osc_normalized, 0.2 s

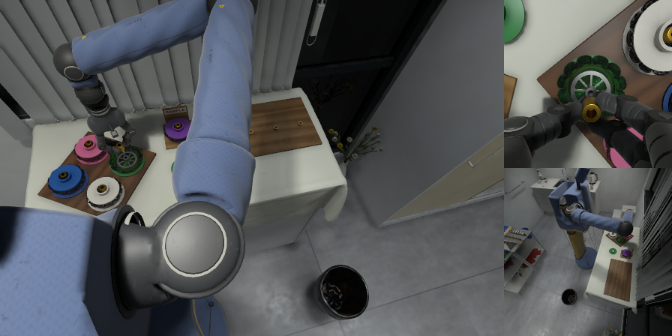R 614 47 1028, 0 0 -100, -38 92 0, 9, tips 0 -17 176, 15 19 178, -15 10 177. Base. Camera -48 -267 1908, 50 -14 -86, -16 -99 7

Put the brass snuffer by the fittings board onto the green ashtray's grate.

[0.000, 0.000, 0.000, 0.000, 0.000, 0.000, 1.00, 0.000, 0.000, 0.000, 0.000, 0.000, 0.000, 0.000, 0.000, 0.000, 0.000, 0.000, 0.000]
